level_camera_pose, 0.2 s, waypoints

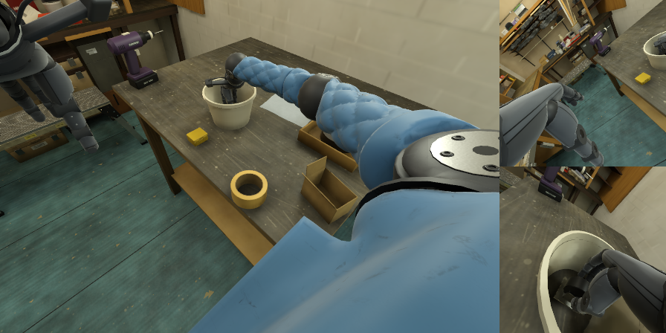R -79 488 736, 0 100 0, -26 0 96, 40, tips 16 19 123, 26 75 125, 6 75 125, -15 75 121. L -257 206 264, 0 100 0, 69 0 -72, 96, tips 17 13 122, 29 -106 123, 6 -107 125, -18 -107 121. Camera 552, 0 75 66, 100 0 0
R480622434500600500474500596040t500500500i500500500m500500500r500500500 L436552316500600500569500428096t500500500i500500500m500500500r500500500

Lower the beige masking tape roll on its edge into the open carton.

R480618434498600501470499595050t500492500i501508499m500508499r500508500 L438554318501600502567500426092t500493502i499508501m500508500r501508500
